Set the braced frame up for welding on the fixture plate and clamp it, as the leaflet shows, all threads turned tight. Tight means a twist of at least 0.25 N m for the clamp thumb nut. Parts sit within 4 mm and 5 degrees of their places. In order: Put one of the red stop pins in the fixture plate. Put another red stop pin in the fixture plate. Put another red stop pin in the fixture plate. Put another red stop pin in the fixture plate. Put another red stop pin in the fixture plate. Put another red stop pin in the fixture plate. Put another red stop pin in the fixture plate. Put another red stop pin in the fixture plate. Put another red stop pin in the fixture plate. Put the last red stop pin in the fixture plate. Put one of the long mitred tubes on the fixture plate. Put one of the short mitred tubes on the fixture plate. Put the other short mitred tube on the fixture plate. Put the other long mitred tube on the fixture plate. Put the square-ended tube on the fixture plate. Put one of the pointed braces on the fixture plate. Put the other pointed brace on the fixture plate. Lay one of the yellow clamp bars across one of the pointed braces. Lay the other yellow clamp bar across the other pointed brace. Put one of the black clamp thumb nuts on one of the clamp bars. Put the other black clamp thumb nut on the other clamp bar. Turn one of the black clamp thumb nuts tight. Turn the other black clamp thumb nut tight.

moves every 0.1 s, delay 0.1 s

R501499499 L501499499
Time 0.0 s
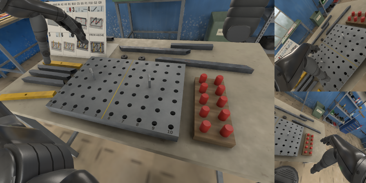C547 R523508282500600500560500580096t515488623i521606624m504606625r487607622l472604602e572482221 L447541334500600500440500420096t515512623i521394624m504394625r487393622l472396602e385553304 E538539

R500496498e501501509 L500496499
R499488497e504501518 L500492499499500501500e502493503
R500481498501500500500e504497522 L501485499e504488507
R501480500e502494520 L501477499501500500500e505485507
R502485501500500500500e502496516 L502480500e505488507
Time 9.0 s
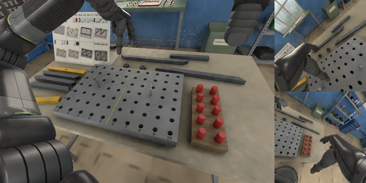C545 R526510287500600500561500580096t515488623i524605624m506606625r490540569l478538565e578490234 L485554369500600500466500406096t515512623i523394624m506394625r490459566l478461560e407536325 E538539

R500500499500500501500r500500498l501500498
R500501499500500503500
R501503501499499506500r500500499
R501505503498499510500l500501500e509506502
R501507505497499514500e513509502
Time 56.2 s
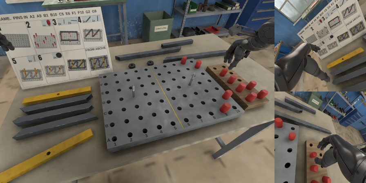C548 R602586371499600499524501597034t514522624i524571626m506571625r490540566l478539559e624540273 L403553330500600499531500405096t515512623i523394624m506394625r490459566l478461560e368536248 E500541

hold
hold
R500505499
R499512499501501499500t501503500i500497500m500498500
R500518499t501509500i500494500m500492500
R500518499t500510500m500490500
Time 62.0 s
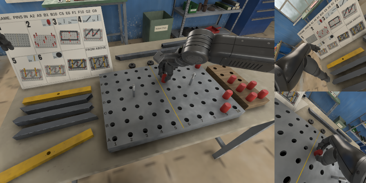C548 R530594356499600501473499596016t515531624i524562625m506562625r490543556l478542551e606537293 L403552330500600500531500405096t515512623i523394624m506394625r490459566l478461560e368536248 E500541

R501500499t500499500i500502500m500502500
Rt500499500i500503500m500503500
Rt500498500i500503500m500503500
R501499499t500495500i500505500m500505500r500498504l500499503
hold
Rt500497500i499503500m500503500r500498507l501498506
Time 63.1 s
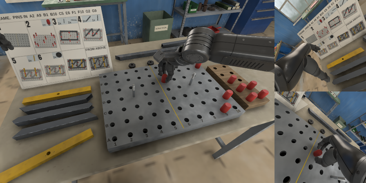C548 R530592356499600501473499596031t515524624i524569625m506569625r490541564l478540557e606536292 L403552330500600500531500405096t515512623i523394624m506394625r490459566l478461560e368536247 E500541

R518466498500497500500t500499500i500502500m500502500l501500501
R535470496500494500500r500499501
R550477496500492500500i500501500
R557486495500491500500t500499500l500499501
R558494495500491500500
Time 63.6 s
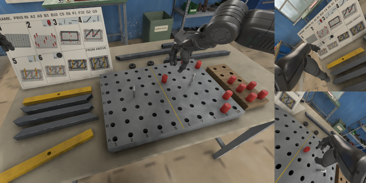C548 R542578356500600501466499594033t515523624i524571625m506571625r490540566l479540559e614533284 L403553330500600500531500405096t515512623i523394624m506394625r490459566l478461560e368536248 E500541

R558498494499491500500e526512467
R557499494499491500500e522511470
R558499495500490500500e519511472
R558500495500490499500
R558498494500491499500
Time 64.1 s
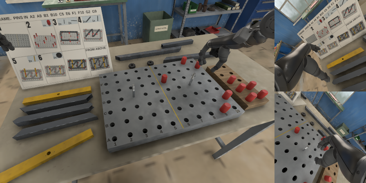C548 R571576354499600500451499587034t515522624i524571625m506571625r490540566l478539560e627539269 L403553330500600499531499405096t515512623i523394624m506394625r490459566l478461560e368536248 E500541

R557499494500491500500
R558499494500490500500
R556501495499490499500
R553502495500491499500
R550507495500492499500e502502498
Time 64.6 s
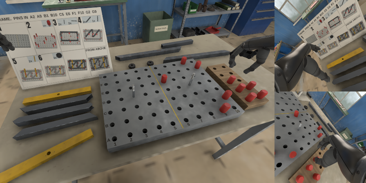C548 R600577352499600500437499578034t515522624i524571625m506571625r490540566l478539560e632544260 L403553330500600500531500405096t515512623i523394624m506394625r490459566l478461560e368536248 E500541

R546512495500493500500e501501499
R536517496500494499500
R524521497500496499500
R512518499
R504509499500499500500
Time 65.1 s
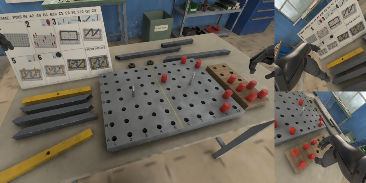C548 R621583350500600500429500570034t515522624i524571625m506571625r490540566l478539560e633546259 L403552330500600500531500405096t515512623i523394624m506394625r490459566l478461560e368535248 E500541

hold
hold
hold
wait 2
R499499500
R498499500
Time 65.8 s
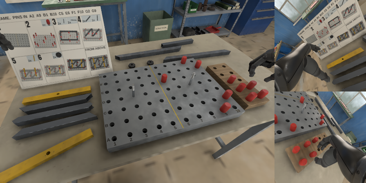C548 R622586350500600500428500570034t515522624i524571625m506571625r490540566l478539560e633547259 L403552330500600500531500405096t515512623i523394624m506394625r490459566l478461560e368536248 E500541

hold
hold
hold
R500505498
R499512498t500503500i500498500m500498500
R499517498t500508500i500492500m500492500
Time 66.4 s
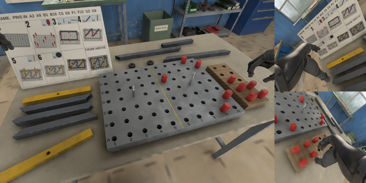C548 R621588350500600500428500570034t515522624i524571625m506571625r490540566l478539560e633547260 L403552330500600500531500405096t515512623i523394624m506394625r490459566l478461560e368535248 E500541

R499517499t500502500i500499500m500499500
R500516498t501508498i499496499m500497499r500500499l501500499
R500513499t500503500i500496500m500497500r500500501l501500500
R500508499500500499500i500496500
Rt500496501i500497501m500496501r500500501
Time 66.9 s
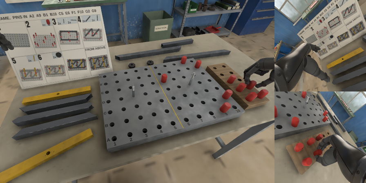C548 R621596349500600500428500570020t515530624i524565625m506565625r490540566l479539559e633550259 L403552330500600500531500405096t515512623i523394624m506394625r490459566l478461560e368536248 E500541

Rt500501500i500499500m500499500
Rt501509497i499495498m500497498r500500498l500501499
Rt502518495i499492497m500493497r500500497l500500497
Rt502520493i499490497m500492496l501500497
Rr500500497l501500497
R499498499i498489497m500492497r500500497
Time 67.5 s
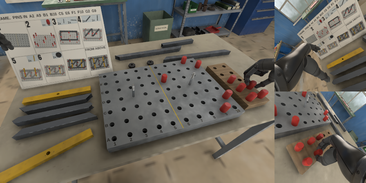C548 R621597349501600500428501570016t515531624i524563625m506562624r490540564l479539557e633550259 L403552330500600500531500405096t515512623i523394624m506394625r490459566l478461560e368535248 E500541

Rl500500498
Rr500500497l500500498
hold
R500494499r500501497l500501498
R499486499
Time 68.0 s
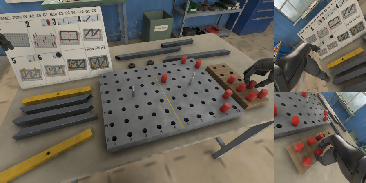C548 R621596349501600500428501570016t515532623i524563625m506562625r490540560l479539554e633550259 L403552330500600500531500405096t515512623i523394624m506394625r490459566l478461560e368535248 E500541

R499477499
R498472499r500501498l500501498
R492468498
R480464496
R465466492r500501499l500501499e501490496
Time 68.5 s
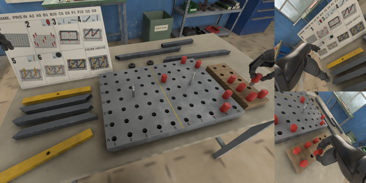C548 R619585349500600500428500570016t515532623i524563625m506562625r490541557l478541551e633548259 L403552330500600500531500405096t515512623i523394624m506394625r490459566l478461560e368535248 E500541

R453474490e502491493
R446484488e502494494
R444492488e501498497
R443496488e500498500
R442498488500500501500e498496504
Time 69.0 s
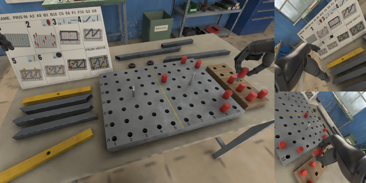C548 R595576344501600500428501570016t515532623i524563625m506562625r490542556l478542550e633544257 L403552330500600500531500405096t515512623i523394624m506394625r490459566l478461560e368536248 E500541

R443498488
R443498488
R443499488
R444499488
R443499487e487488520
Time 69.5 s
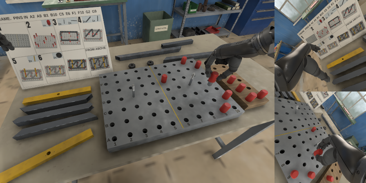C548 R566576338501600500428501570016t515532623i524563625m506562625r490542556l478542550e631542262 L403553330500600500531500405096t515512623i523394624m506394625r490459566l478461560e368536248 E500541

R443499487e484484524
R445499488
R447502489
R451506489
R455512490
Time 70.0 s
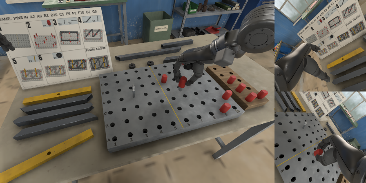C548 R538577332501600500428501570016t515532623i524563625m506562625r490542556l478542550e623536274 L403553330500600500531500405096t515512623i523394624m506394625r490459566l478461560e368536248 E500541

R464517491
R477521494e488500515
R489518496
hold
hold
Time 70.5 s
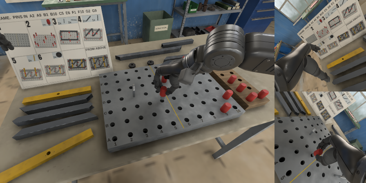C548 R524585329500600500428501570016t515532623i524563625m507562625r490542556l478542550e615535284 L403552330500600499531499405096t515512623i523394624m506394625r490459566l478461560e368536247 E500541

hold
R501499499
hold
R502502499501500501500
R503504498501500502500
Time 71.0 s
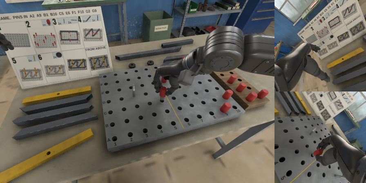C548 R524586329500600500428500570016t515532623i524563625m507562625r490542556l478542550e615535284 L403552330500600500531500405096t515512623i523394624m506394625r490459566l478461560e368536248 E500541

R503506498501500502500
R502506498
R501508499
R501509499
R501511499
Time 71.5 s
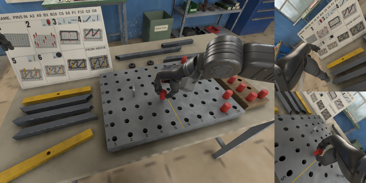C548 R525590329498600501428498570016t515532623i524563625m507562625r490542556l478542550e617538283 L403552330500600500531500405096t515512623i523394624m506394625r490459566l478461560e368536248 E500541

R501513499
R501509499
R501503499
hold
hold
R501500499t501509498i499494498m500496499
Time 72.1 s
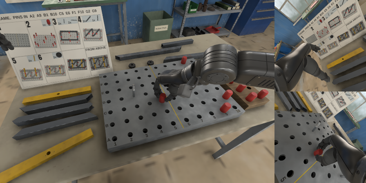C548 R525594329498600501428498570016t515532623i524563625m506562625r490542556l478542550e617540283 L403552330500600500531500405096t515512623i523394624m506394625r490459566l478461560e368536248 E500541

Rt501500500i500499500m500499500
Rt500499500i500501500m500501500
Rt500499500i500502500m500502500
Rt500498500i500502500m500503500
Rt500498500i500503500m500503500
Rt500495500i500505500m500505500r500500503l500499503
R500499499i500504500r500499503
Rr500498507l501498506
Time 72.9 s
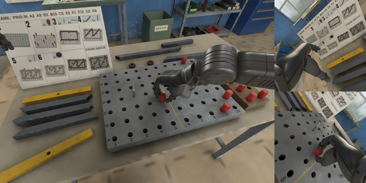C548 R525594329498600501428498570025t515528624i524568626m507567625r490542557l478542551e617540283 L403552330500600500531500405096t515512623i523394624m506394625r490459566l478461560e368536248 E500541

Rr500499505l501499503
R501494499t500499501l501498503
R501485499r500500503l501499503
R502476500
R504470500l500500502e501486495
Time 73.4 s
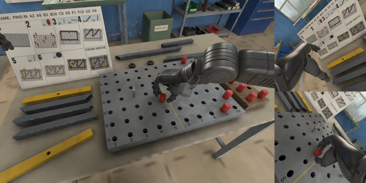C548 R525592329498600501428498570031t515524624i524570626m507570625r490540564l479539557e617539283 L403552330500600500531500405096t515512623i523394624m506394625r490459566l478461560e368536248 E500541

R514468504r500500501l500500501e506488490
R529468509e512493481
R542476513t500498500i500501500m500502501e518501477
R549484516
R551492517m500501500
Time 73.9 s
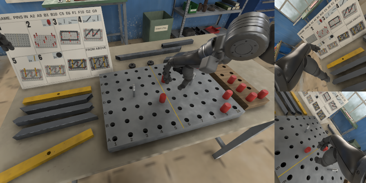C548 R535578333498600501428498570031t515524625i524570626m507570625r490540566l479539559e622536276 L403553330500600500531499405096t515512623i523394624m506394625r490459566l478461560e368536248 E500541

R551497517
R552498518499500499500
R551499517
R551499517e508504488
R552500517
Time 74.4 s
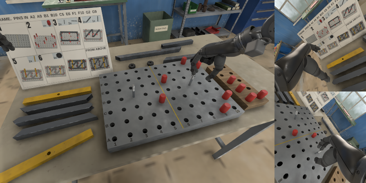C548 R560576342499600500428499570034t515522625i524571626m507571625r490540566l479539559e628541268 L403553330500600500531500405096t515512623i523394624m506394625r490459566l478461560e368536248 E500541

R551499517
R551499518500500499500
R550501517
R547503516
R544508515e498501504
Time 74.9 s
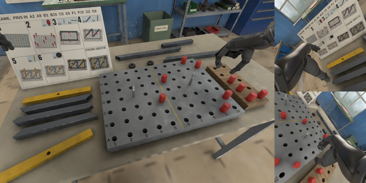C548 R586576352499600500428499569034t515522625i524571626m507571625r490540566l479539559e630543265 L403552330500600500531500405096t515512623i523394624m506394625r490459566l478461560e368536248 E500541

R539512514
R531517510
R520521506500500499500
R510517503
R503508500
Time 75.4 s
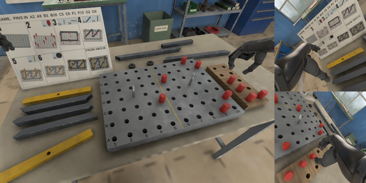C548 R604584358499600500428500569034t515522625i524571626m507571625r490540566l479539559e629546268 L403553330500600500531500405096t515512623i523394624m506394625r490459566l478461560e368536248 E500541

hold
hold
hold
R500505500
R499512500500501499500t500504500i500496500m500497500
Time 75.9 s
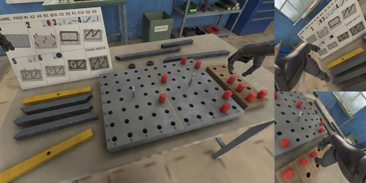C548 R605587359500600500428500569034t515522625i524571626m507571625r490540566l479539559e629547268 L403553330500600500531500405096t515512623i523394624m506394625r490459566l478461560e368536248 E500541

R499517500t500507500i500494500m500492500
R500518499i500494500m500495500
R501517499t500506500i500494500m500495500
R500513498t500505500i500495500m500496500
R499507499t500505498i499497499m500498499
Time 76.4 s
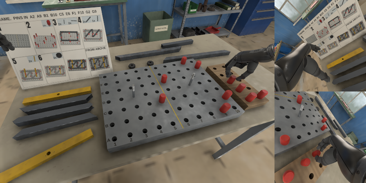C548 R605595359501600500429501570021t515528625i524564626m507565625r490540566l479539559e629549267 L403553330500600500531500405096t515512623i523394624m506394625r490459566l478461560e368536248 E500541

Rt501513496i498495498m499495498r500500498l500501498
R500500499t502518494i498492497m499493497r500500497l501500497
Rt502518494i499491497l501500497
Rt502512496i499493498m500496498r500500497l501500497
Rr500500497
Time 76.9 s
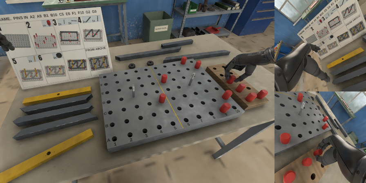C548 R605597359501600500429501570016t515531624i524563625m506561624r491540563l479539557e629550267 L403553330500600500531500405096t515512623i523394624m506394625r490459566l478461560e368536248 E500541

Rl500500498
Rt501512497r500500497l500500498
hold
hold
R500491499m500497499r499501498l500501499
R500482499
